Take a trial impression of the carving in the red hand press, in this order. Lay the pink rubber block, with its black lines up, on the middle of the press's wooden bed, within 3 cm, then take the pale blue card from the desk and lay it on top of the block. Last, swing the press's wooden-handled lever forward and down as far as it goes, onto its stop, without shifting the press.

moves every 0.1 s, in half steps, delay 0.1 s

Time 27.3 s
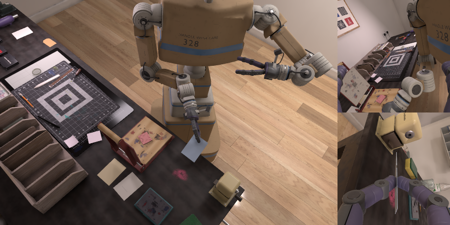C555 R541753394525533409468414460000t500497645i500510646e480750492 L579681436404507528528538588126t500575646i500426647e666704462

R397490536510484489500e341478519
R394494539512484490500e322452512
R391496539513484491500e315420504
R394498539513484493500e326390500
R394500539513484493500e343368505
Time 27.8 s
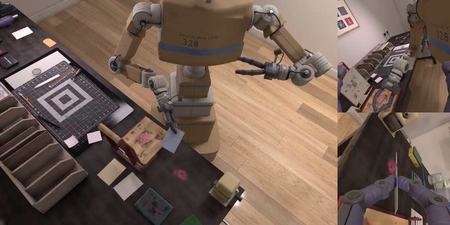C555 R517751403538539416467421448000t500497645i500510646e445741496 L579681436404507528528538588126t500575646i500426647e666704462

R394500537515484492500
R403502534515486492500
R419514524513488496500
R445528511508492497500
R472534502
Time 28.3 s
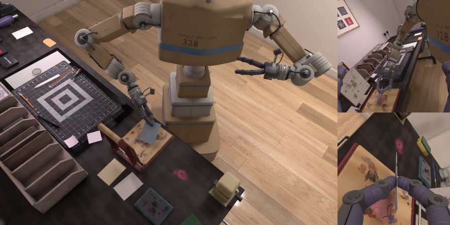C555 R491752411551546427470430435000t500497645i500510646e414708499 L579681436404507528528538588126t500575646i500426647e666703462

R489532499
R498528499
R500524500
R501512503
R501502503
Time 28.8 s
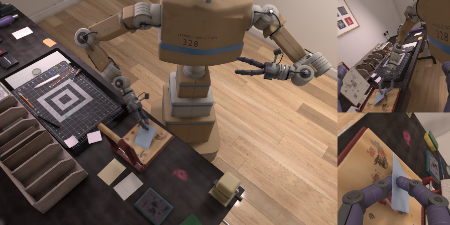C555 R488761411552546428471431434000t500497646i500510646e415710501 L579681436404507528528538588126t500575646i500426647e666703462

R501498503
hold
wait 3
R503498504
hold
hold
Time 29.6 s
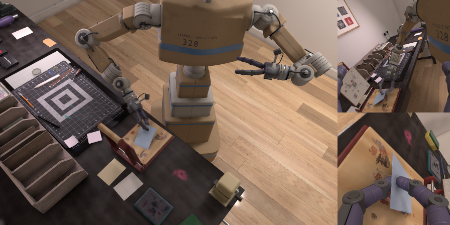C555 R488762411552546428471431434000t500497646i500510646e415710501 L579681436404507528528538588126t500575646i500426647e666703462

hold
Rt500504498i500493497
R502496501t500501500i500499500
R502494501t500498500i500502500
R501492503t500496500i500504500
R503492513t500486500i500510500
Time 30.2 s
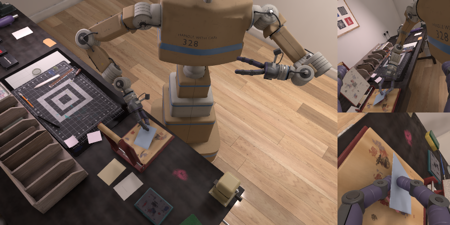C555 R488761411552546428471431434001t500494646i500512647e415710501 L579681436404507528528538588126t500575646i500426647e666703462

R509492522t500475499i500521500
R512492526t500480499i500515500
R512492526t500489500i500508500
R513490529
R513484529
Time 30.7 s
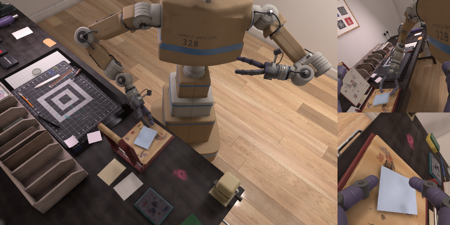C555 R490760417552546428471431434042t500470646i500529647e414709503 L579681436404507528528538588126t500575646i500426647e666703462

R512476526
R508474520
R505482512
hold
hold
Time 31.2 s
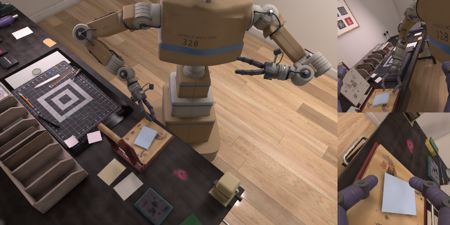C555 R492755421552547428471431434042t500470646i500529647e412705504 L579681436404507528528538588126t500575646i500426647e666703462

hold
R500494500 L501494503
R500486500e499490497 L501488503e498488499
R501476503e500480500 L501478503e498478499
R501466503e503474504 L500466504e497468501
R501458503e503466504 L500458504e496460498
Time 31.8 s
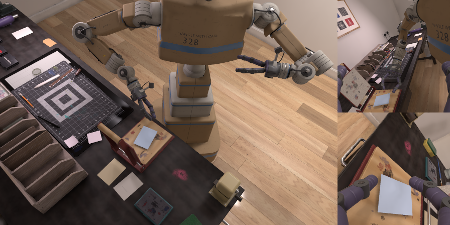C555 R492752421552546428471431434042t500470646i500529647e412702504 L579678436404507528528538588126t500575646i500426647e666701462

R501450503e501458503 L501450503e496452498
R501442503e498452499 L501442503e496448496
R499448502e500456500 L501448503e497452496
R499456502e502462501 L501456503e498456499
R501456503e502462501 L501456503e498456499
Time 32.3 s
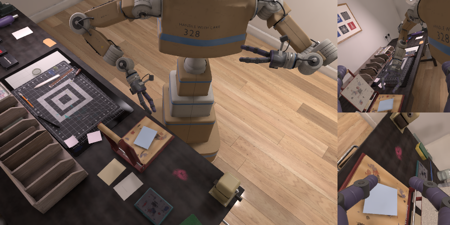C555 R492738421552546428471431434042t500470646i500529647e412689504 L579664436404507528528538588126t500575646i500426647e665687461

R503460504e504466502 L501460503e497458501
R501452503e502460501 L501454503e498454499
R501454503e502462501 L501456503e498456499
R501458503e502464501 L501458503e498458499
R501456503e502464501 L501456503e498458499
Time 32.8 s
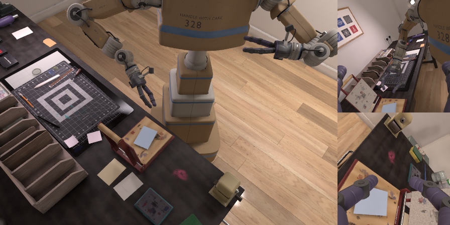C555 R492728421552546428471431434042t500470646i500529647e412680505 L579654436404507528528538588126t500575646i500426647e665678461

R499458502e502464501 L503458504e498458499
R499456502e502462501 L503456504e498456499
R501456503e502462501 L501456503e498456499
R501456503e502464501 L500456504e498456499
R501458503e502466501 L500460504e500458500
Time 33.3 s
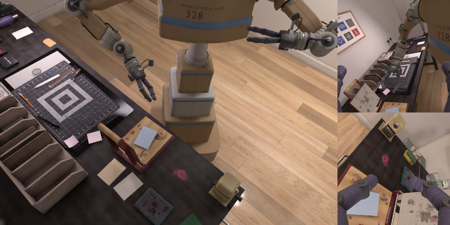C555 R492717421552546428471431434042t500470646i500529647e412670505 L579642436404507528528538588126t500575646i500426647e665667461

R501460503e502466501 L501462503e500460500
R501458503e502464501 L501458503e498458499
R501458503e502464501 L501456503e496458498
R501458503e502466501 L501458503e498458499
R501460503e504468502 L501460503e498460499
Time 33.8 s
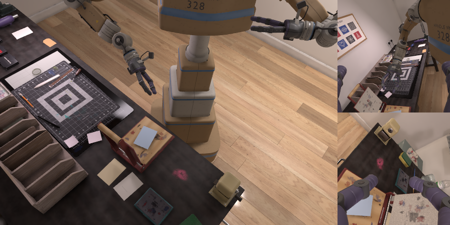C555 R492706421552546428471431434042t500470646i500529647e413660506 L579632436404507528528537588126t500575646i500426647e664656462

R501468503e504472504 L503468504e499464502
R501476503e506480505 L503476504e499472502
R501486503e504492504
Re502500501
hold
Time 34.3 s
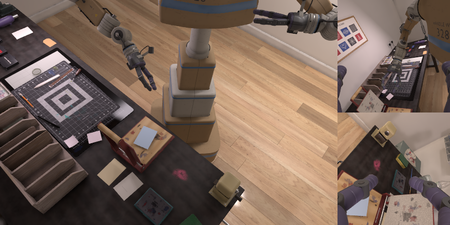C555 R492701421552546428471431434042t500470646i500529647e414653507 L579626436404507528528538588126t500575646i500426647e664648462

hold
L500496504
L500496504
R492492494501504503500
R479488480502510505500
R464484464503516508500
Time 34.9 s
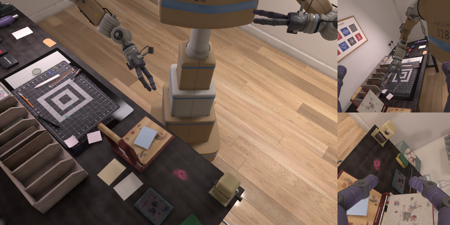C555 R492700421551547428471431434042t500470646i500529647e414653507 L579626436404507528528538588126t500575646i500426647e664648462

R452480449503524513500
R443474440503528513500
R438472436504530513500
R434474431506532514500
R436474432508532515500
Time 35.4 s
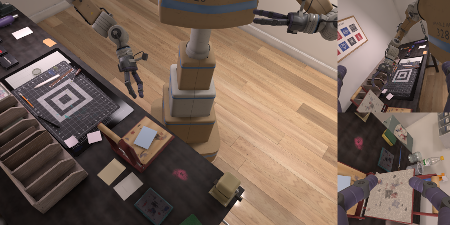C555 R478696406530553421464430439042t500470646i500529647e414652500 L579626436404507528528538588126t500575646i500426647e664648462

R435472429509532513500
R436472432508528511500
R445486435507520508500
R458502437504512504500
R476516445
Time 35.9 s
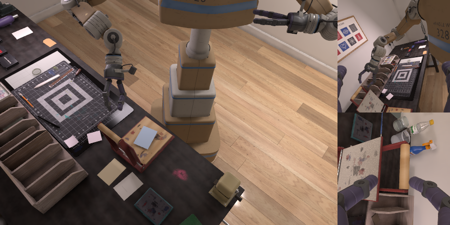C555 R460690387504561421456430444042t500470646i500529647e419654484 L579626436404507528528538588126t500575646i500426647e664648462

R487524453501502503500
R498528459
R502526465
R504526466
R501526467
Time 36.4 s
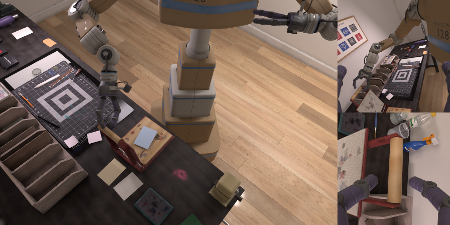C555 R457697373501562422456430444042t500470646i500529647e425660477 L579626436404507528528538588126t500575646i500426647e664648462

R502524470
R500518473
R503510486
R502502496
hold
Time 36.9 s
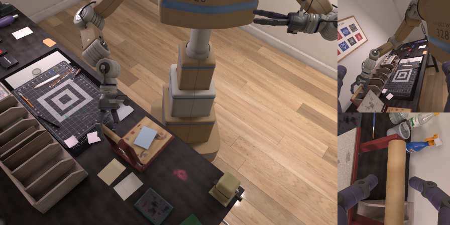C555 R457703365501562421456430444042t500470646i500529647e430663473 L579626436404507528528538588126t500575646i500426647e664648462

hold
Rt500503500i500498500
Rt500513500i500488500
Ri500488500
Rt500504499i500495499
Rt500502500i500498500
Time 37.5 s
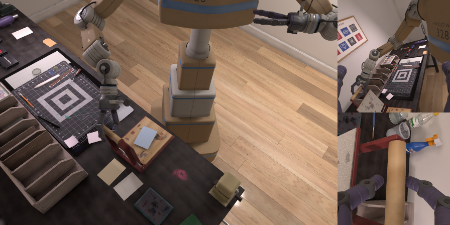C555 R457704365501562421456430444024t500480646i500520647e431663473 L579626436404507528528538588126t500575646i500426647e664648462

Rt500506498i500493498
Rt500514495i500482493
Rt500501500i500500501
Ri500504502
Ri500508504
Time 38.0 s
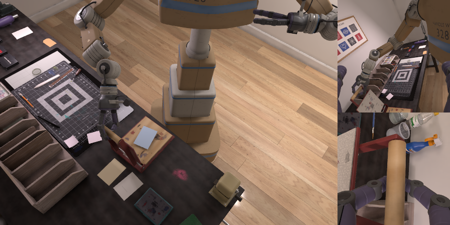C555 R457704365501562421456430444007t500488644i500512645e431663473 L579626436404507528528538588126t500575646i500426647e664648462

Ri500503501
hold
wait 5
R510494512
R521488526
R530484539
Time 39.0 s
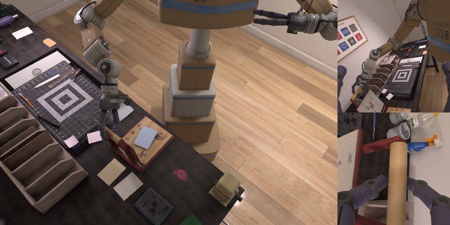C555 R458703366501562421456430444016t500484646i500517647e430663473 L579626436404507528528538588126t500575646i500426647e664648462

R536482549i500498499
R543484557
R547488559i500497499e493504514
R553498564
R557510569
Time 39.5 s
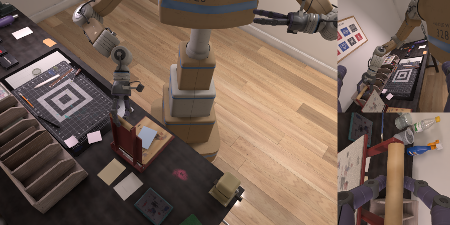C555 R468700380501561421456429445016t500484646i500517647e428664478 L579626436404507528528538588126t500575646i500426647e664648462

R557520569
R561528571
R555532563498500499500i500501500
R547532555
R538530548
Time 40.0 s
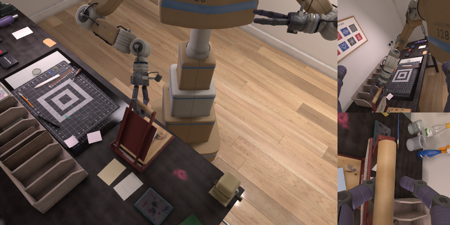C555 R484708398501562421456430444018t500481646i500516646e428669485 L579626436404507528528538588126t500575646i500426647e664648462

R538536546t500503499
R536542545t500504499
R535548546500502500500t500505499
R538558548t500506499
R538568548
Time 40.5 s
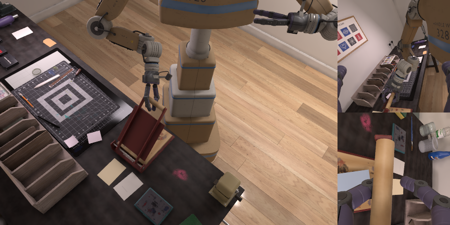C555 R495722412502562421456430444019t500481647i500516646e440679483 L579626436404507528528538588126t500575646i500426647e664648462

R536574545
R532576538t500506498e537530521
R528580534e534524517
R522574527t500506498e529520514
R518566522t500506498
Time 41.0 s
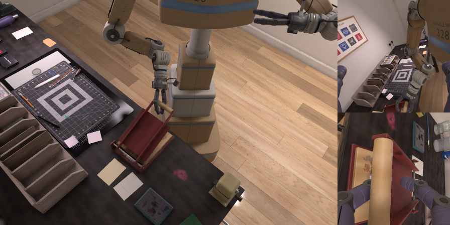C555 R503742421501561421456429445017t500483646i500516646e450687488 L579626436404507528528538588126t500575646i500426647e664648462

R514558516
R512550513
R509538509
R505530507
R504524506
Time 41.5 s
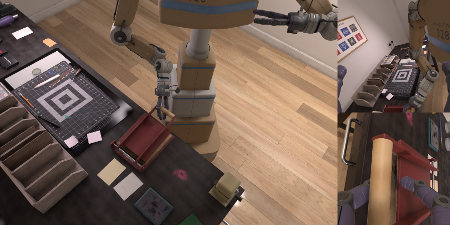C555 R506758424501561421456429445016t500484646i500516646e457691493 L579626436404507528528538588126t500575646i500426647e664648462

R504516506
R503510504
R503506504
R503504504
R503502504t500504499
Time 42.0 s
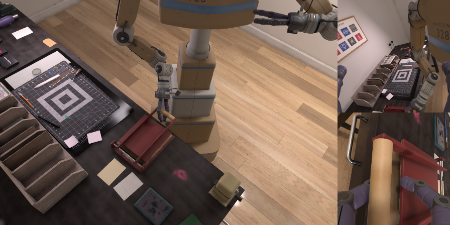C555 R506762424501561421456429445016t500484646i500516646e459692493 L579626436404507528528538588126t500575646i500426647e664648462

R503502504
R501502503
R501502503
R501500503
R501500503
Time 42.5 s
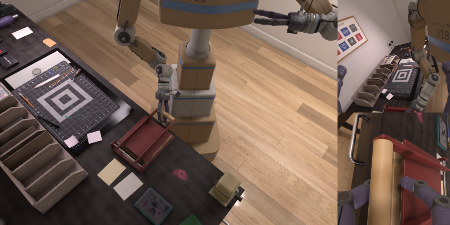C555 R506764424501561421456429445016t500484646i500516646e460692494 L579626436404507528528538588126t500575646i500426647e664648462

R501502503t500504499
R501502503
R501502503
R501502503
Rt500502499
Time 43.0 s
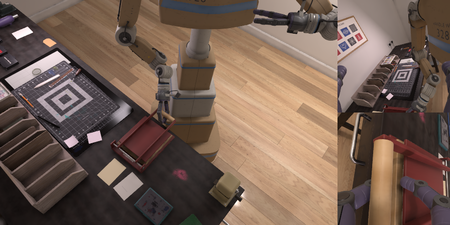C555 R506766424501561421456429445014t500486646i500516646e462693494 L579626436404507528528538588126t500575646i500426647e664648462

hold
Rt500500499
hold
R499496506t500489500i500509500e497496492
R500496509t500485500i500511500
R501496512t500487500i500509500
R502496514t500495501
